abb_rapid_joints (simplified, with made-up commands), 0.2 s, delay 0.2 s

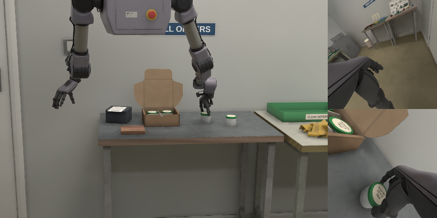R joints 7 26 55 29 -27 -19, 454 -553 59, 0 -21 -98, 100 -1 0, 40, tips 15 8 125, 24 82 126, 5 43 73, -11 40 66, -27 38 59. L joints 17 1 78 146 104 -68, 478 280 151, 13 1 -99, 44 -90 4, 96, tips 15 12 123, 26 -105 124, 5 -106 125, -16 -106 122, -40 -102 103. Torso joints 754. Base. Camera -1981 490 671, 93 -30 -22, -30 -95 1
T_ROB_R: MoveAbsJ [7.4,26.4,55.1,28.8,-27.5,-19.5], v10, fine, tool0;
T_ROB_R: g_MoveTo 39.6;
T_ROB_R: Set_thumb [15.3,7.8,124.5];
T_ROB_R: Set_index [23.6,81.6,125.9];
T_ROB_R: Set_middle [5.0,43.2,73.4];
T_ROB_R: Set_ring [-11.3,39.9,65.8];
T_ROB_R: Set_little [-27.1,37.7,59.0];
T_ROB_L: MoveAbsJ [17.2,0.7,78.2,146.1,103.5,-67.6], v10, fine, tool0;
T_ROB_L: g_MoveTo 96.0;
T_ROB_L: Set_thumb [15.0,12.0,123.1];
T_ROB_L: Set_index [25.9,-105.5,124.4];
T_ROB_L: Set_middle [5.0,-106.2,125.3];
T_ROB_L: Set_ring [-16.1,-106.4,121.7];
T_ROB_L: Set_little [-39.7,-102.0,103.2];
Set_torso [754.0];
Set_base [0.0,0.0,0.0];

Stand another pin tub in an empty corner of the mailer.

T_ROB_R: MoveAbsJ [6.9,26.6,56.2,28.4,-28.1,-18.6], v30, fine, tool0;
T_ROB_R: g_MoveTo 22.8;
T_ROB_R: Set_thumb [16.6,23.9,123.6];
T_ROB_R: Set_index [22.5,66.7,123.7];
T_ROB_R: Set_middle [5.0,43.2,68.2];
T_ROB_R: Set_ring [-11.3,39.9,61.5];
T_ROB_R: Set_little [-27.1,37.7,55.7];
T_ROB_L: Set_thumb [15.0,11.9,123.1];
T_ROB_L: Set_index [25.9,-105.4,124.4];
Set_base [0.0,0.1,0.0];
